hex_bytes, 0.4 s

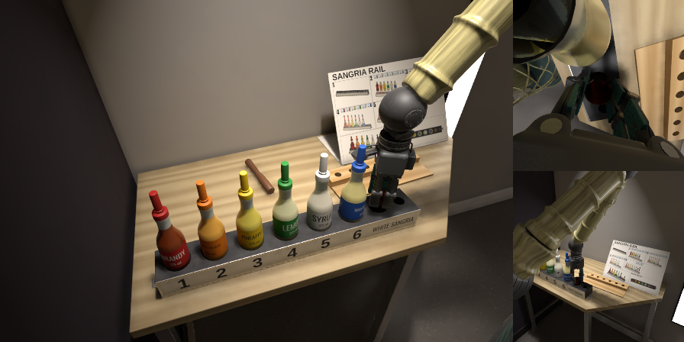R 273 520 549, 0 100 1, 25 -1 97, 39. Camera 623, -4 61 79, 100 6 0

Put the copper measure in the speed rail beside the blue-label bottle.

7FD8047EF800800800874
